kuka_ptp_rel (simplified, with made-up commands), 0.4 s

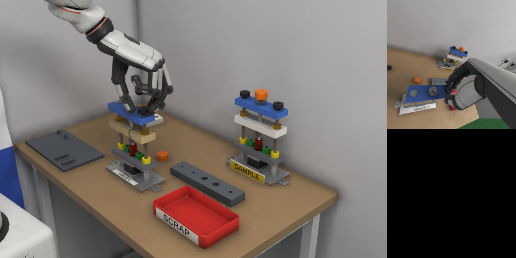R joints -17 -4 127 -59 51 73, 540 46 221, 0 1 -100, 78 -62 0, 28, tips 21 42 177, 34 91 178, 9 91 178, -14 57 94, -30 55 85. Torso joints 531. Base. Camera -166 -754 651, 67 61 -42, 66 -75 -1

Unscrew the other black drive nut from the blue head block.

PTP_REL {A1 -3.30, A2 14.86, A3 -17.68, A4 -2.44, A5 35.71, A6 19.61}
GRIP(27.6)
